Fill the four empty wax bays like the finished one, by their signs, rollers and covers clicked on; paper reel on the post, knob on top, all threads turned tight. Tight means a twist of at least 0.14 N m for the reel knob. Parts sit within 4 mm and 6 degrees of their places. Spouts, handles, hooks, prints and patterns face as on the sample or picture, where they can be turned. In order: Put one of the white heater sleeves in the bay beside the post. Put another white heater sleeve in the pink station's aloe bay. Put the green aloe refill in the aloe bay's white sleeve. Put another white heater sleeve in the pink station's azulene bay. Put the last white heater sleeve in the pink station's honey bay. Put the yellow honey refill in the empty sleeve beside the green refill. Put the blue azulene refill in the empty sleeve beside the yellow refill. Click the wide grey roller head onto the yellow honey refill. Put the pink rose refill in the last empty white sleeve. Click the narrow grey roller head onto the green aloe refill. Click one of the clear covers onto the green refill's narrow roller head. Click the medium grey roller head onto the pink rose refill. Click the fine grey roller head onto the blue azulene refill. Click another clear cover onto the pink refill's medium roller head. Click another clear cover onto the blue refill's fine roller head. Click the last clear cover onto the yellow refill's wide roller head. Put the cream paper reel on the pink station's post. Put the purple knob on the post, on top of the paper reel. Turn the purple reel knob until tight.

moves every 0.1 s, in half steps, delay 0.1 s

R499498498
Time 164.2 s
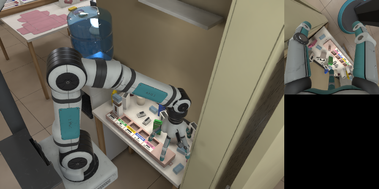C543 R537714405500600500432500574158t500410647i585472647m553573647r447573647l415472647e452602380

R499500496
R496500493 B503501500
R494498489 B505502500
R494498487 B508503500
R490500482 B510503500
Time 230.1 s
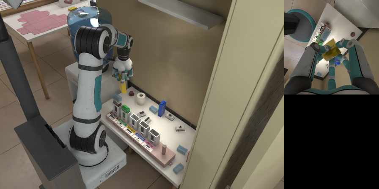C543 R479720517492599507589504546022t500481646i531490646m510515646r490516645l470490646e461609428

R561530404496450498500m495485492r503486493
R561554401497470500500
R558570406497488500500
R544568430
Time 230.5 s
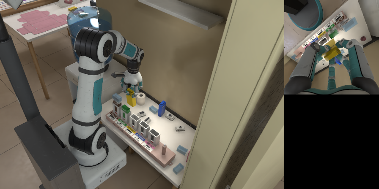C543 R492729496491600502570505571022t500481646i531490646m510515646r490515645l470490646e464606420

R527554457
R511532478t500514493i482504493m496485493l519505492
R501512492
hold
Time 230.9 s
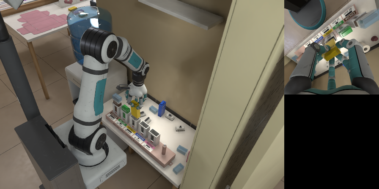C543 R497740488491600501570505571022t500481646i531490646m511515646r490515645l470490646e468607421

R500498497i482504492m496485492r502486493
hold
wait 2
R503500497502500506500m497485492r501486494
R505504496502500512500
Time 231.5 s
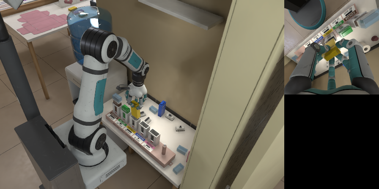C543 R497740488492600501570505571022t500481646i530489646m511515646r489515645l470490646e468608422

R505510496500500510500
R503514497502500506500
R500516497
R499516496
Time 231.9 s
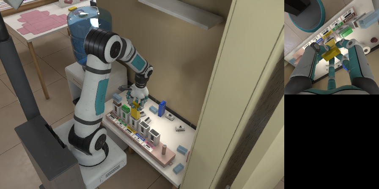C543 R498742489485599502570509571022t500481646i530489646m511515646r489515646l470490646e471609424

R500508497
Rt500514492m498485493r500486494l519505491
R500498497500500500500
hold
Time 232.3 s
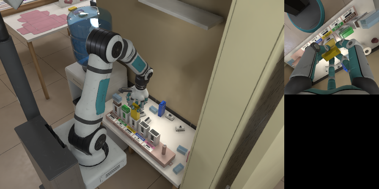C543 R498745489485599503570509571022t500481646i530489646m511515646r489515646l470490646e472610425

hold
hold
R500506497
R500518497
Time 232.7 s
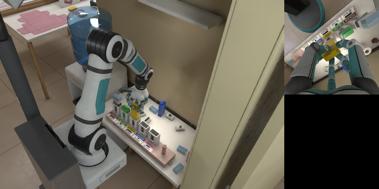C543 R498745488485599502570509571022t500481646i530489646m511515646r489515646l470490646e472610426

R500534497
R500544497
R499546496
R499544496i481504492m499485493r500487495
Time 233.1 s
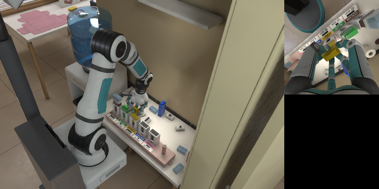C543 R498753489485599502570509571022t500481646i530489646m511515646r489515646l470490646e474612430

R500538497
R499530498
R499518498
R500510497t500511494i486503494m499489495r500490496l515504494
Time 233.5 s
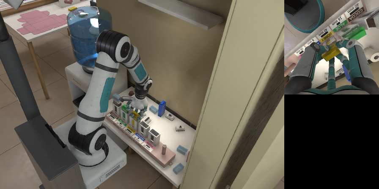C543 R497762489485599502570509571022t500481646i530489646m511515646r489515646l470490646e478617436

R500506497t500504498i495501498m500496498r500497498l505501498
R499504496t500499500i501500500m500501500r499500500l499500500
Rr499501500
R500500497t500499500m501500500
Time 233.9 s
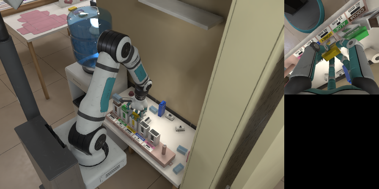C543 R497763489485599502570509571024t500479647i532489646m511516646r489516646l468490646e478617437

Ri500499500m501500500r499501500l499500500
Rt500497500i502499500m503502500r497502500l497499500
Rt500491499i507498500m507508500r494507500l493497500
Rt500486499i511497500m509512500r491511500l491497500
Rt500488500m508512500r492511501l491497500
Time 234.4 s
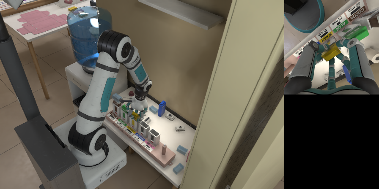C543 R497763489485599502570509571036t500473646i536488646m515520646r485520646l464488646e478617437

Ri505499500l495498500
Ri501500500l498499500
Rl501500500
R500496497t500496500i503499500m503503500r497504500l498500500
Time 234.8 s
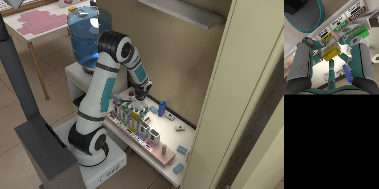C543 R497763489485599502570509571057t500463646i543486646m522530646r479529647l457486646e478617437

R502484499i504499500l499500500
R506470501500504500500i503499500
R519452513497516497500i501500500l501500500
R536440528498532494500i499501500l502501500
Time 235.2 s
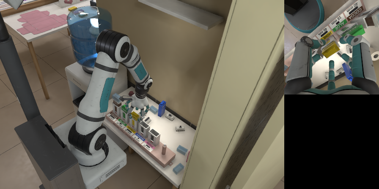C543 R500757490486599502573509567065t500460646i545485646m524532646r476533647l457486646e477615434

R555454542498548491500i498501500l503501500
R570474554497560487500i497501500l503501500
R576490562499566486500i497501500l503501500
R576496564503568487500i497501500
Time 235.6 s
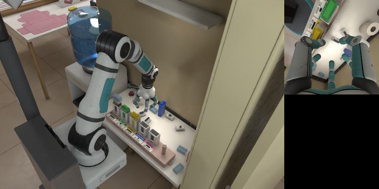C543 R512751500494600504593504536065t500460646i544486646m524533646r476533647l460487646e478616434

R578498563505570488500i497501500
R576502562507570486500i497501500
R573516557508566488500
R566532552510558490500
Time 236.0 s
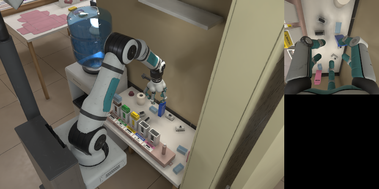C543 R530751515507600507599495484065t500460646i540487646m524533646r476533647l461487646e483623442

R549546538508544491500
R529548523505528493500
R512532508503512497500
R503514500
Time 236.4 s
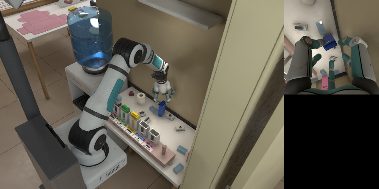C543 R539761522514599508590491456065t500460646i539487646m524533646r476533647l461488646e489633450

hold
R499500496502500499500
hold
hold
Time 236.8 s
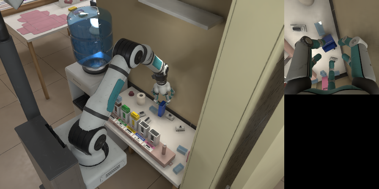C543 R540762522514599509589491456065t500460646i539487646m524533646r476533647l461488646e489634451

R500504497
R502512496500502500500
R502522496498504501500
R502526496
